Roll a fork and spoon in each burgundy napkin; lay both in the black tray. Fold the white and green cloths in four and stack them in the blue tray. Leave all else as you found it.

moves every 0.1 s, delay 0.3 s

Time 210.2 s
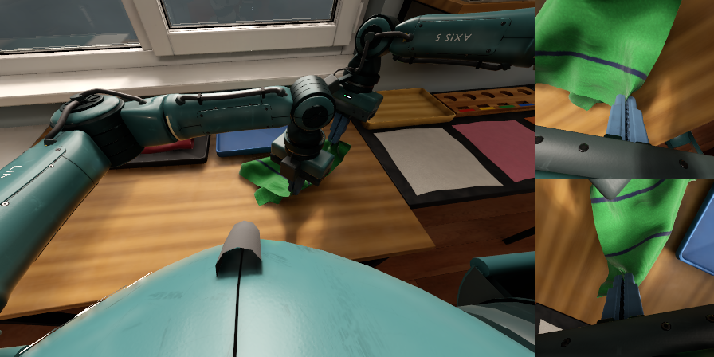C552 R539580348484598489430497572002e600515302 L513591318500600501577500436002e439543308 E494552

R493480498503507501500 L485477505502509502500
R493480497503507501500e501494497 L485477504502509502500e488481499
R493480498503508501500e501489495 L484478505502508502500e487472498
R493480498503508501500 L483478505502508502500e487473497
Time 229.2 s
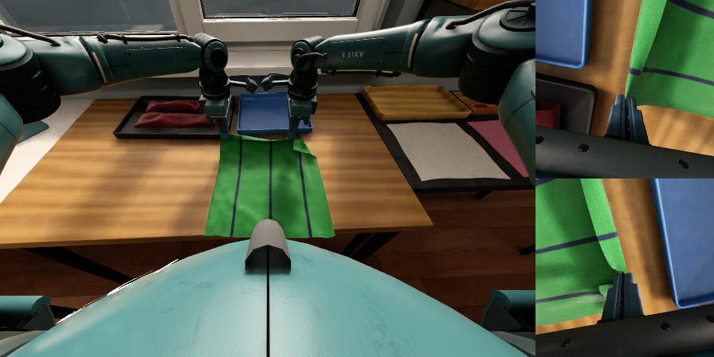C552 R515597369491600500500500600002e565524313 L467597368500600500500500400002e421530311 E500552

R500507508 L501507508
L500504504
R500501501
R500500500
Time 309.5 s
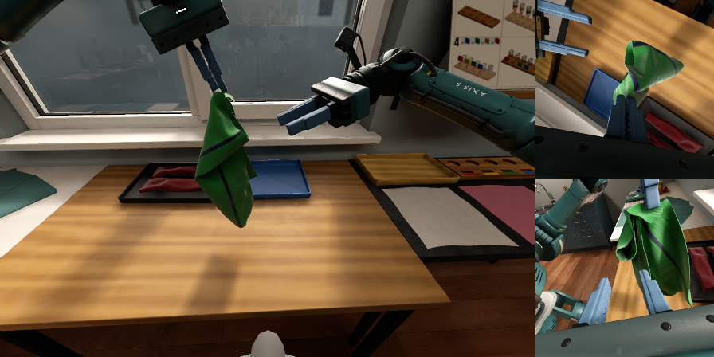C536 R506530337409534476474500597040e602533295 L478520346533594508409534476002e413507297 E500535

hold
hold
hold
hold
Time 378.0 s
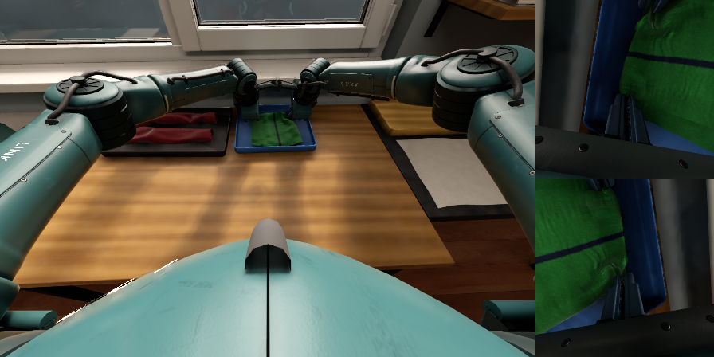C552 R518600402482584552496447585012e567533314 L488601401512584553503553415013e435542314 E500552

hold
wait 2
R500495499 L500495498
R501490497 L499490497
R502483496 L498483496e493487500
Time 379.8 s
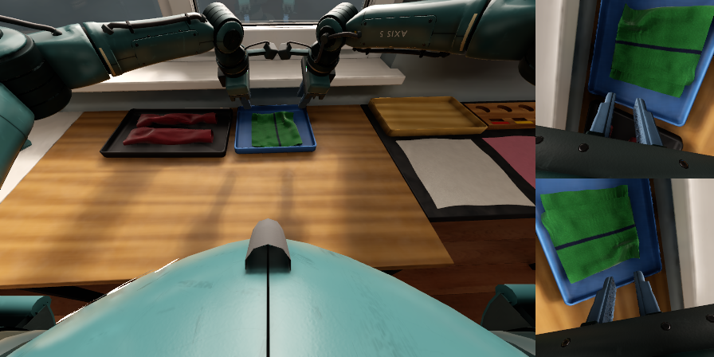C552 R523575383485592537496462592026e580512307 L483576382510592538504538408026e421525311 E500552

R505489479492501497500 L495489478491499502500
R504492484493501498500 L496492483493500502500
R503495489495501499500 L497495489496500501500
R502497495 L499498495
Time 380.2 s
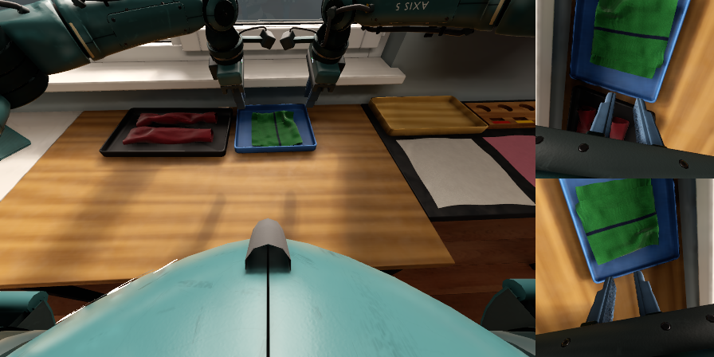C552 R526570373491596525495475597026e581508304 L480570371507597525504525403026e418521309 E500552

L500499499499500500500
hold
R500501501500500499500
hold
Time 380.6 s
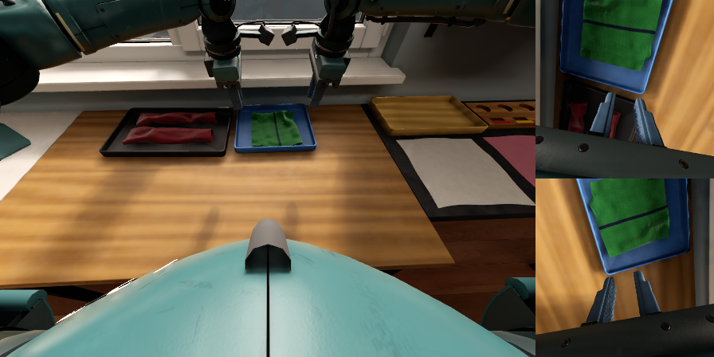C552 R527568370492597521496479598026e582507304 L480569368506598521504521402026e417521309 E500552

R500500500
E498499
E483495
E456487
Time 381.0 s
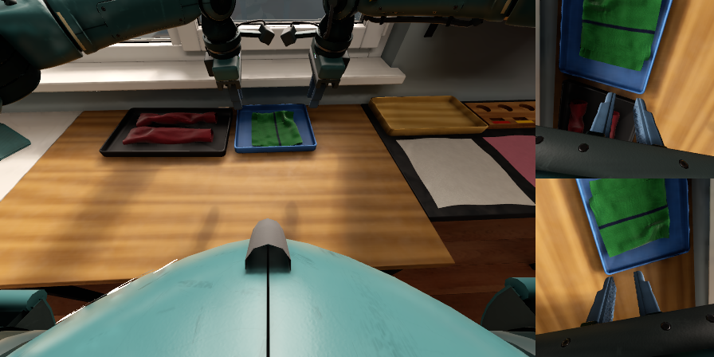C552 R527568370493598521496479598026e582507304 L480569368506598521504520402026e418521309 E500552

E422478
E392470
E372464
E364462
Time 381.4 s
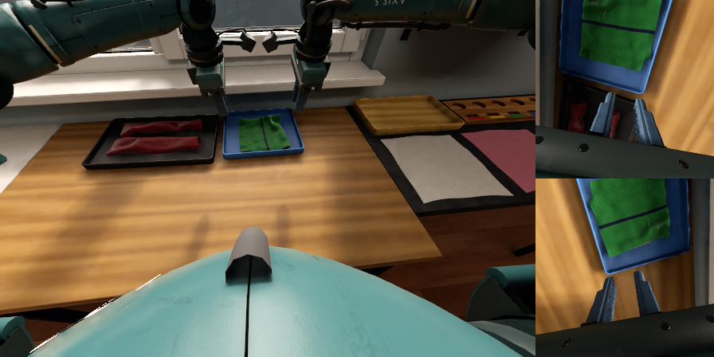C549 R505569372489598519480479596026e569507315 L458570362503598521519521404026e407521295 E491549

E370463
E390469
E421478
hold
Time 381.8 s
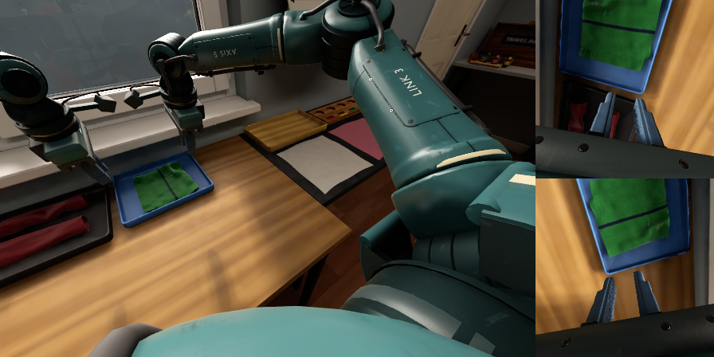C540 R428572351481598511432479570026e513511338 L394573318491598520568521429026e386525234 E458540

hold
hold
hold
hold
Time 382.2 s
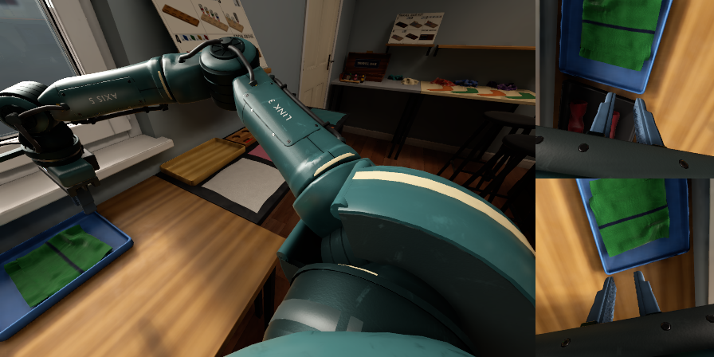C536 R398574328479598505416479550026e483512337 L374574287486598517584521450026e389526203 E443536

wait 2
E505501
E526506
E557513
E591520
E615526
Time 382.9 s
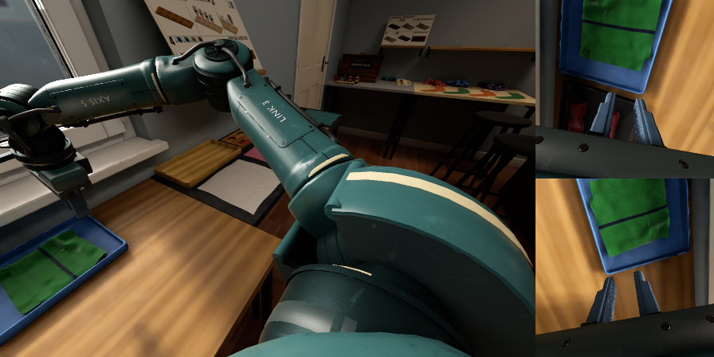C536 R399574328479598505416479550026e484512337 L374574288486598517584521449026e389526204 E443536

E624528
E616526
E591520
E556512
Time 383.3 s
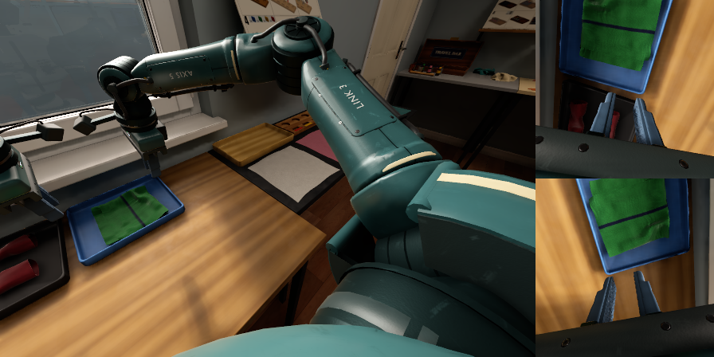C541 R444572359482598513442479578026e527510336 L406573331494598521558521421026e388524248 E466541

hold
hold
hold
hold
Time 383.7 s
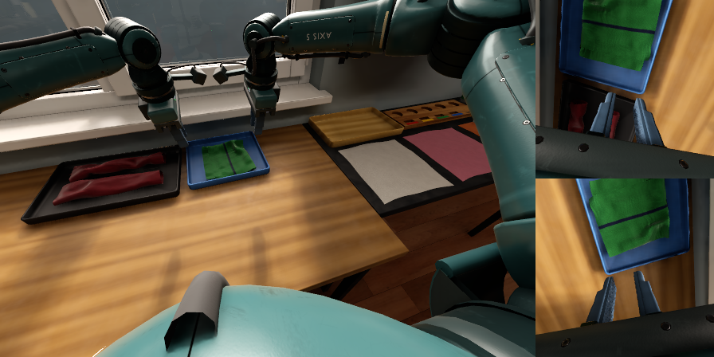C546 R496570371488598519474479594026e564509319 L450571359502598522525521405026e403523288 E487545

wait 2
B499500500
B490500500
B476500500
B461500500
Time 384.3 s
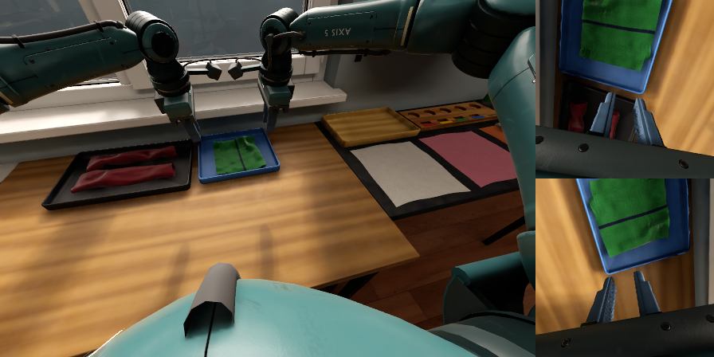C546 R498570371489598519476479595026e566509318 L453571360502598522523520405026e404523290 E488546

B451500500
B449500500
B455500500
B468500500
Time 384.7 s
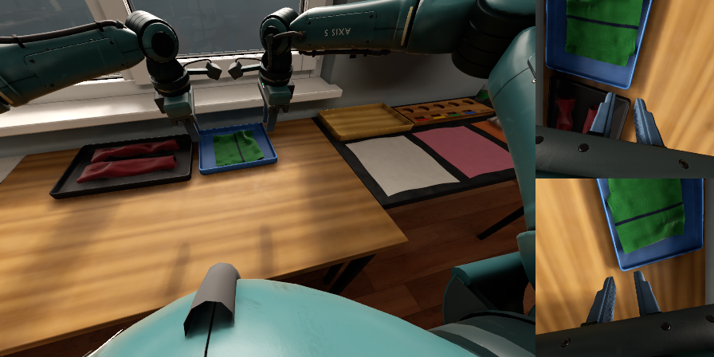C546 R499570371489598519476479595026e565509318 L453571360502598521523520405026e404523290 E488546

L499501501 B485500500
hold
B502498500
B501496500
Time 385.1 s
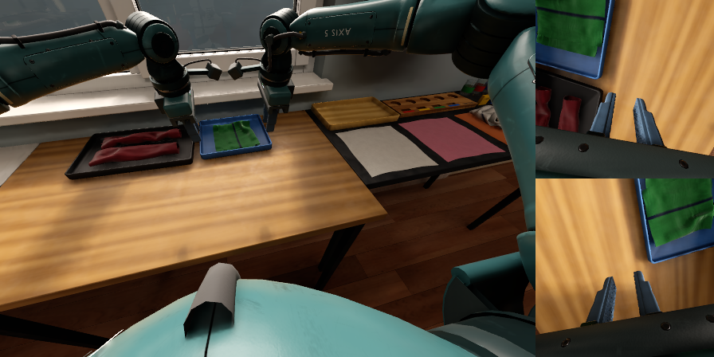C546 R498570371488597519476479595026e565509318 L453570360502598522523521405026e403523291 E488546

B500495500
B500493500
B500492500
B499490500
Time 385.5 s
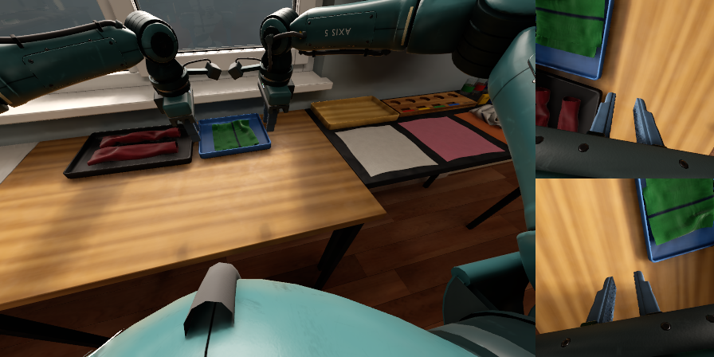C546 R498570371488598519476479595026e565509318 L453571360502598522523521405026e403523290 E488546

B499488500
B500487500
B500486500
B500484500
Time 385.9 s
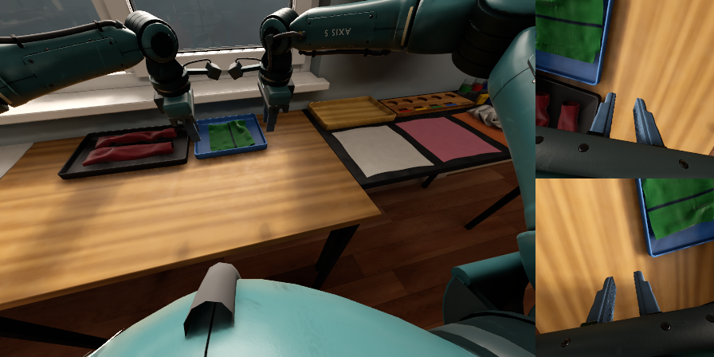C546 R499570371489598519476479595026e565509318 L453571360502598522523521405026e403523290 E488546

B500482500
B500480500
B500479500
B500478500
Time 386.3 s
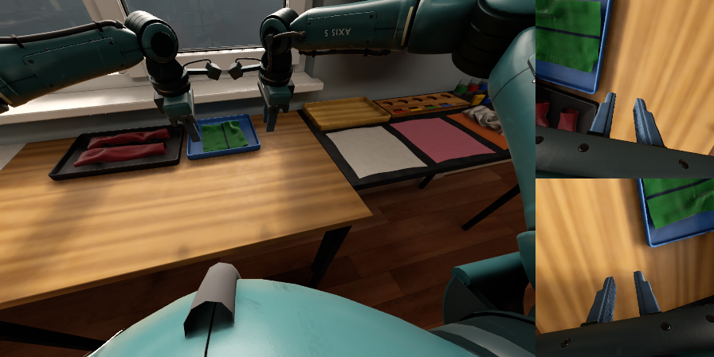C546 R499570371489598519476479595026e566509318 L453571360502598522523521405026e404523290 E488546

B500477500
B500476500
B500474500
B500473500
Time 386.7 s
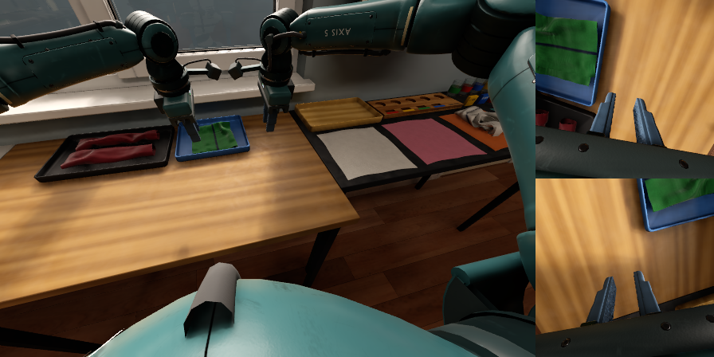C546 R499570371489598519476479595026e566509318 L453571360502598522523521405026e404523290 E488546

B500471500
B500470500
B500469500
B500469500
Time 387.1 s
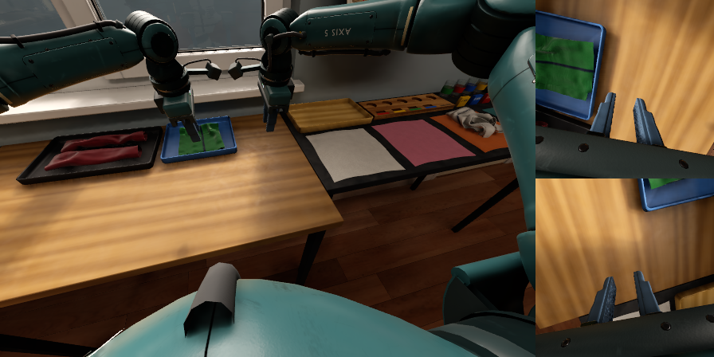C546 R499570371489598519476479595026e566509318 L453571360502598522523521405026e404523290 E488546

B500468501
B500467501
B500465500
B500465500
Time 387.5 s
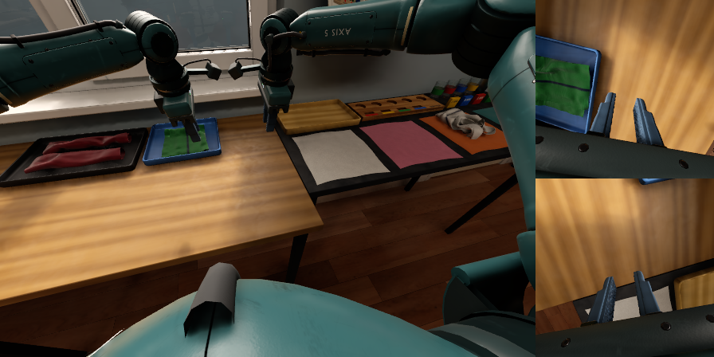C546 R499570371489598519476479595026e566509318 L453571360502598522523521405026e404523290 E488546

B500464500
B500463500
B500462500
B500462500
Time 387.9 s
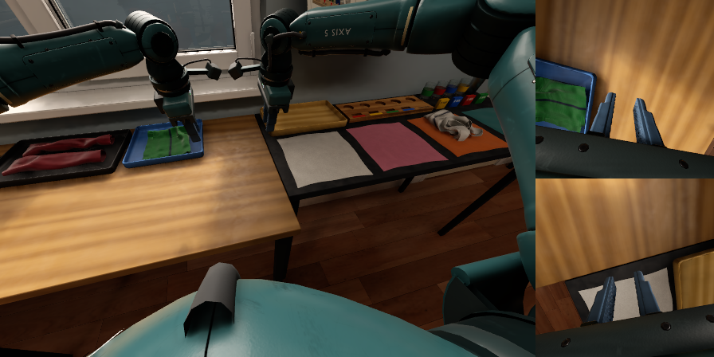C546 R499570371489598519476479595026e566509318 L453571360502598522523521405026e404523290 E488546

B500462500
B500461500
B500461500
B500460501
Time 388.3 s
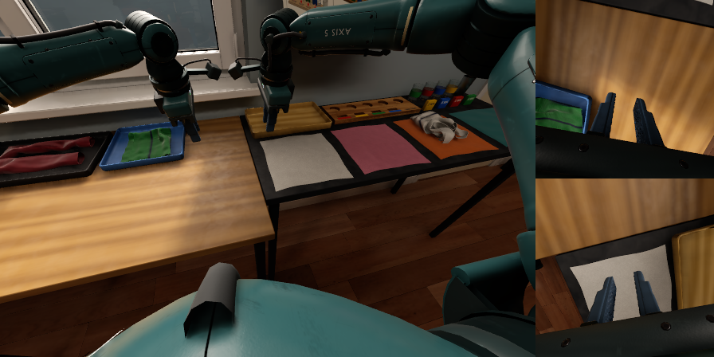C546 R499570371488598519476479595026e566509318 L453571360502598522523521405026e404523290 E488546

B500460501
B500460500
B500460500
B500460500
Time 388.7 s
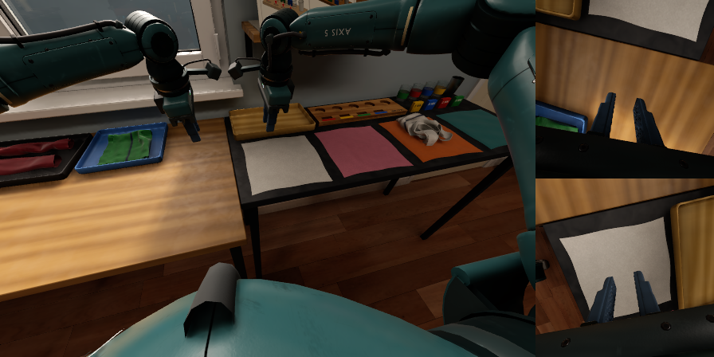C546 R499570371488598519476479595026e566509318 L453571360502598522523521405026e404523290 E488546

B500460500
B500460500
B500460500
B500460500
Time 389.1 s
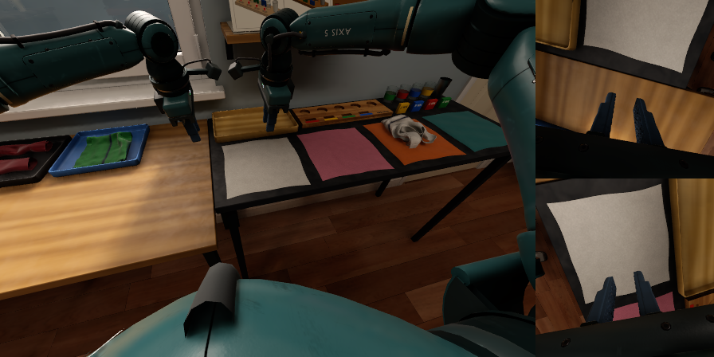C546 R499570371488598519476479595026e566509318 L453571360502598522523521405026e404523290 E488546

B500460500
B500461500
B500461501
B500461501
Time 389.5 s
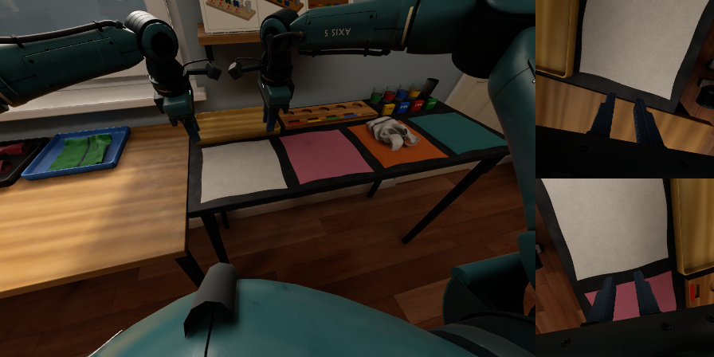C546 R498570371488598519476479595026e565509318 L453571360502598522523521405026e404523290 E488546

B500462500
B500463500
B500464500
B500464500
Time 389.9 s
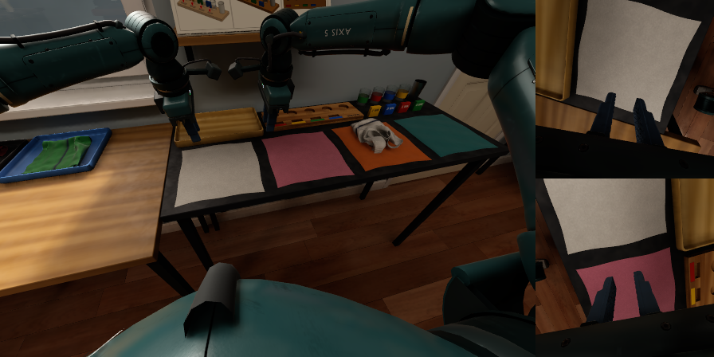C546 R498570371488598519476479595026e565509318 L453571360502598522523521405026e404523290 E488546

B500465500
B500466500
B500467500
B500467500
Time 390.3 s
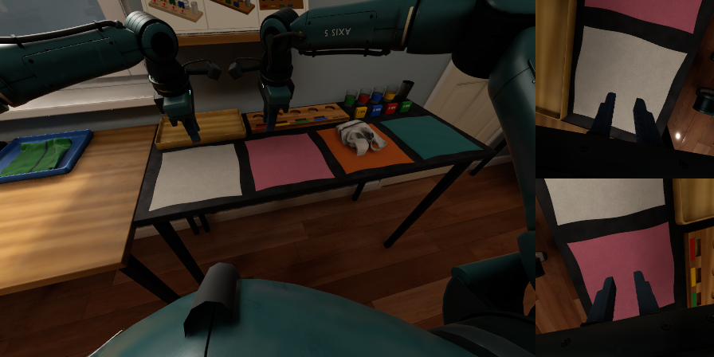C546 R498570371488598519476479595026e565509318 L453571360502598522523521405026e404523290 E488546

B500468500
B500470500
B500471500
B500472501
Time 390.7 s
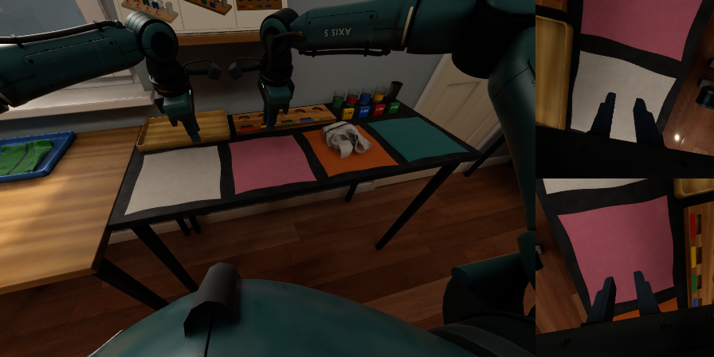C546 R498570371488598519476479595026e565509318 L453571360502598522523521405026e404523290 E488546

B500473501
B500474500
B500476500
B500477500
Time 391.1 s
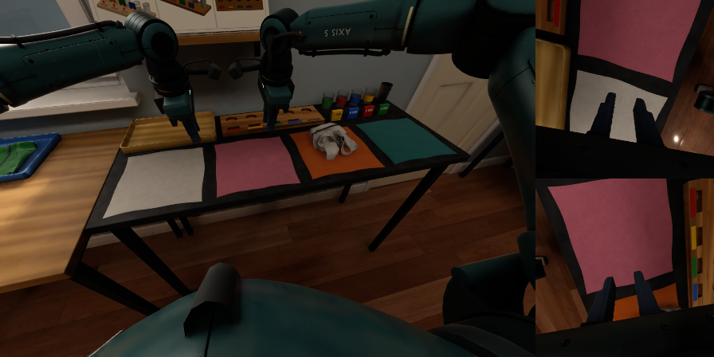C546 R498570371488598519476479595026e565509318 L453571360502598522523521405026e403523290 E488546

B500478500
B500480500
B500482500
B500483500
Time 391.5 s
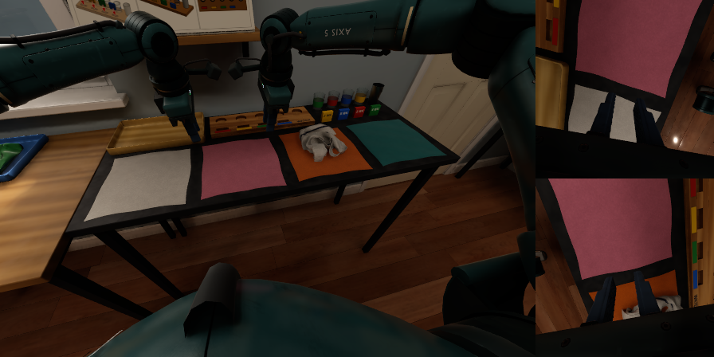C546 R499570371488598519476479595026e566509318 L453571360502598522523521405026e404523290 E488546

B500484500
B500485500
B500487500
B500489500
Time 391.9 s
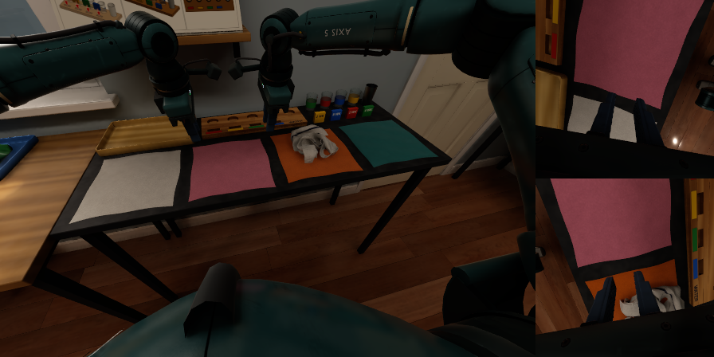C546 R498570371488598519476479595026e565509318 L453571360502598522523521405026e404523290 E488546

B500491500
B500492500
B500494500
B500495500
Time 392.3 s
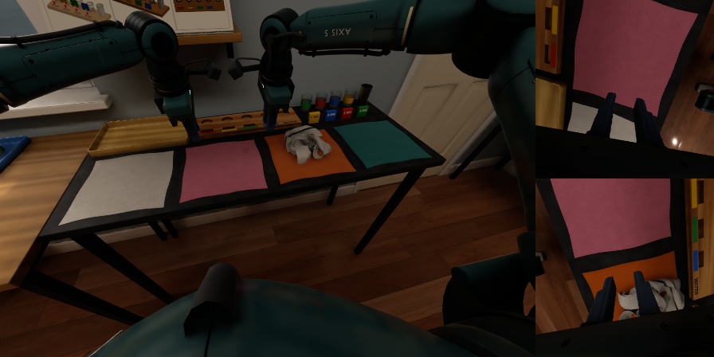C546 R498570371488598519476479595026e565509318 L453571360502598522523521405026e404523290 E488546

hold
B500499500
hold
hold
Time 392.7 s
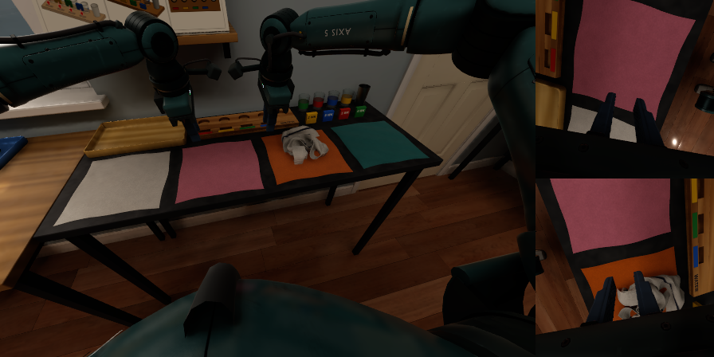C546 R498570371488598519476479595026e565509318 L453571360502598522523521405026e403523290 E488546

hold
R505502500501502500508
R512504500501504499500
R520506500502506499500
R525507500503508499500
R529508499503509498500
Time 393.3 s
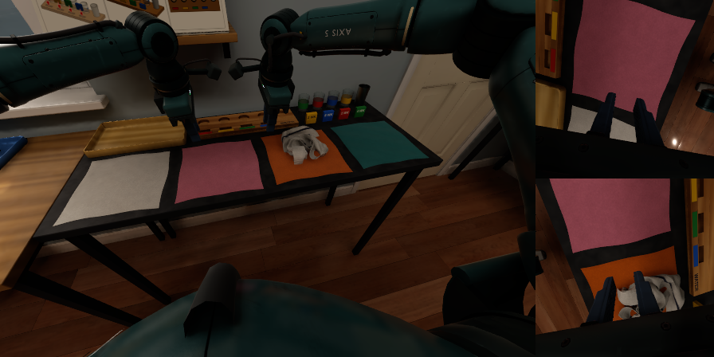C546 R500571371489597520478478595033e567508317 L453571360502598522523521405026e404523290 E488546

R530509499503509498500
R531510500503510498500
R531510500504510498500
R530511500504509499500
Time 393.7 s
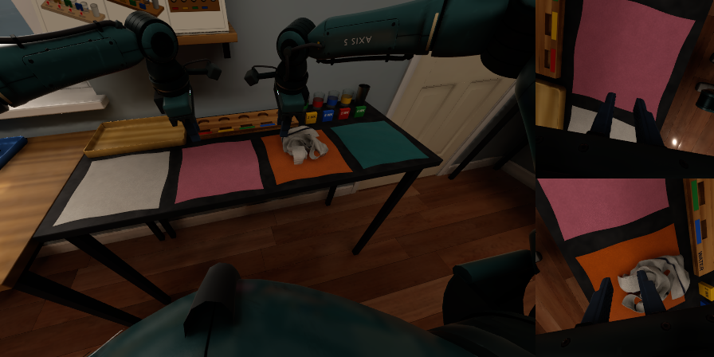C546 R511574371494597525489475596034e576508315 L453571360502598522523521405026e404523290 E488546

R527514500503509499500
R523519501502508499500e513512499
R519523502502506499500e511515501
R516525503502505500500e509515501
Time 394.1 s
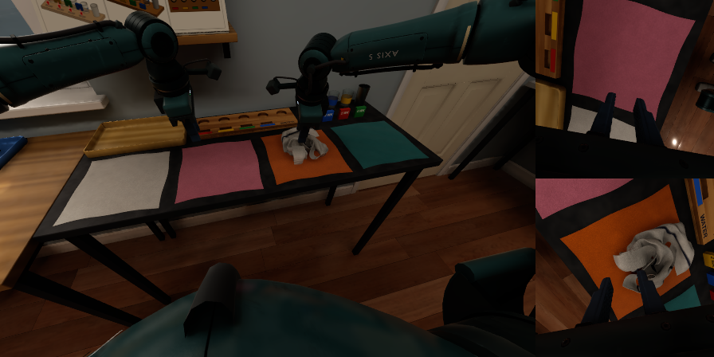C546 R525579371500595531503469595034e584509312 L453571360502598522523521405026e404523290 E488546

R514524502501504500500e510518501
R511518501501503500500e508516501
R507512501501503500500e504509501
R503506501
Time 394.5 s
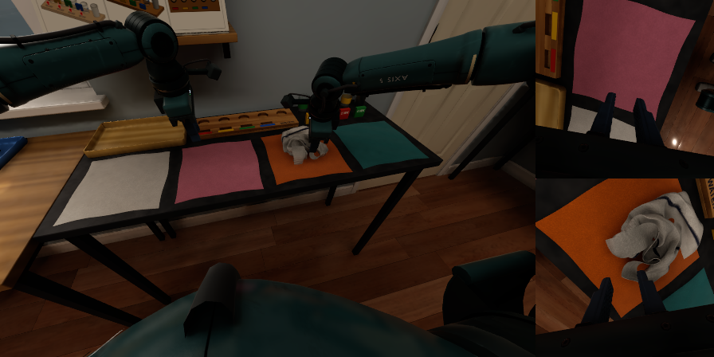C546 R533589372504594533512467594034e589516312 L453571360502598522523521405026e404523290 E488546

hold
hold
hold
R500502501
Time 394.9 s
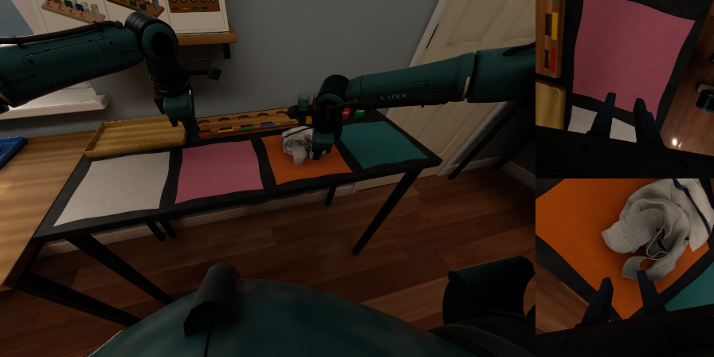C546 R536594373505594534515466593034e591519312 L453571360502598522523521405026e404523290 E488546

R501506502
R501509503
R501510504
R501511504
R501512504
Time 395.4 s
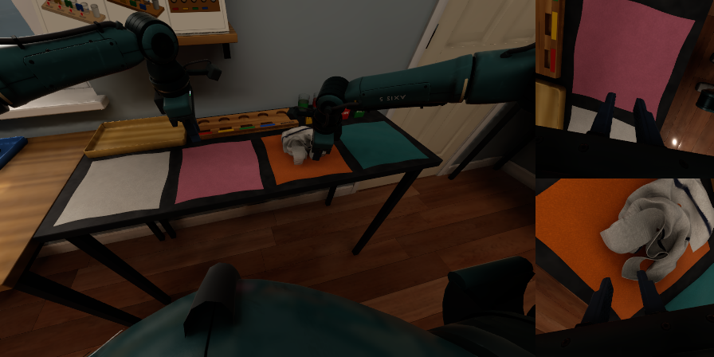C546 R536596373505594534515466593034e590520313 L453571360502598522523521405026e404523290 E488546

R501512504
R501511504
R500509503
R500507502
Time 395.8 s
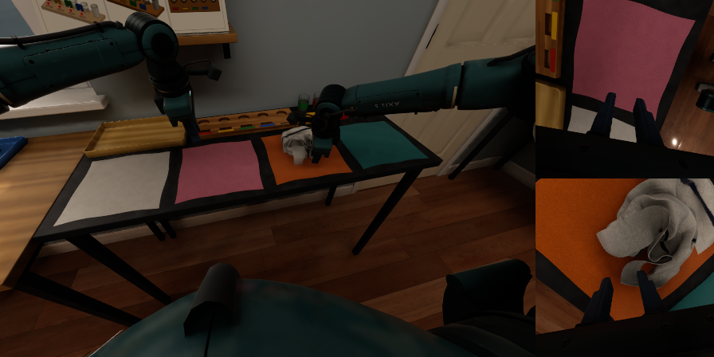C546 R536601375505594534515466593034e589522314 L453571360502598522523521405026e404523290 E488546

hold
hold
hold
R500500500500500500466
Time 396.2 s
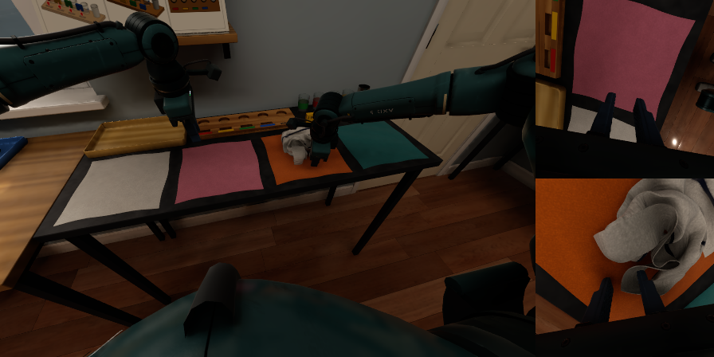C546 R537605376505594534515466593034e588524315 L453571360502598522523521405026e404523290 E488546

hold
hold
hold
hold
hold
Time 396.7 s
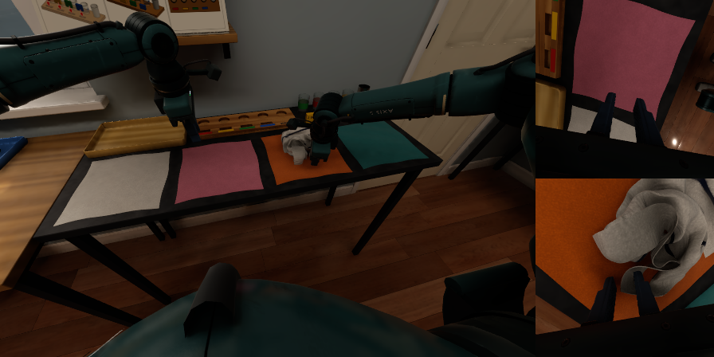C546 R537605376505594534515466593016e588524315 L453571360502598522523521405026e404523290 E488546

hold
hold
hold
hold
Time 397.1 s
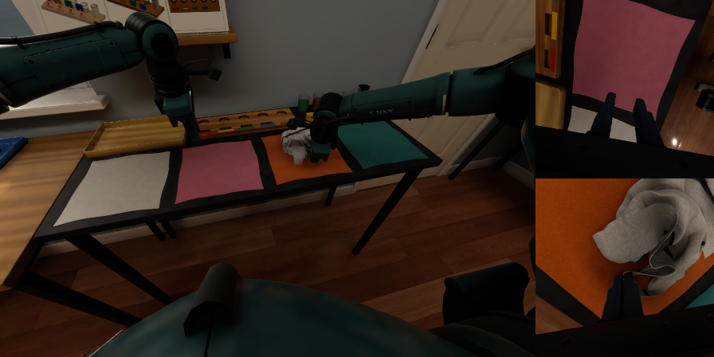C546 R537605376505594534515466593002e588524315 L453571360502598522523521405026e404523290 E488546

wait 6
R500496500
R500492500501499499500
R499486500
R498483500501498500500
R498481500
R499480501500498500500
R499481501500498500500
